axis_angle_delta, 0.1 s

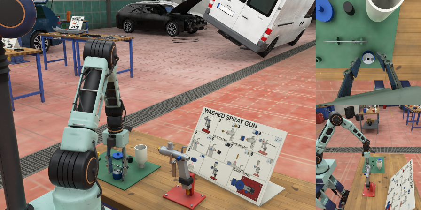R 428 240 38, 0 -1 -100, 28 -96 1, 58. Base. Camera -471 -679 743, 75 58 -31, 61 -79 0

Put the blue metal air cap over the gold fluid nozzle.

position: 0.0 0.0 -0.6; rotation: 0.52 -0.74 -0.42 0.2
